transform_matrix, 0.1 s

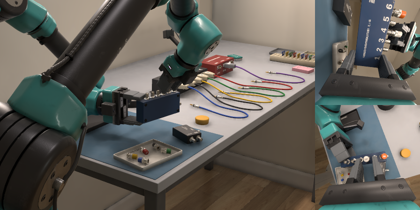R 745 -36 159, 16 59 -79, 96 -27 0, 26. L 684 18 96, 9 -100 1, 0 1 100, 60. Camera -427 -697 563, 81 48 -33, 51 -86 1
right matrix: 0.212 0.964 0.163 0.745 0.764 -0.268 0.586 -0.036 0.609 0.000 -0.793 0.159; gripper: 0.026
left matrix: 0.996 0.002 0.088 0.684 0.088 0.007 -0.996 0.018 -0.003 1.000 0.007 0.096; gripper: 0.060

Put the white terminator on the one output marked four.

right matrix: 0.171 0.978 0.118 0.746 0.803 -0.208 0.558 -0.034 0.571 -0.001 -0.821 0.160
left matrix: 0.996 -0.002 0.088 0.684 0.088 0.011 -0.996 0.018 0.001 1.000 0.011 0.097; gripper: 0.050
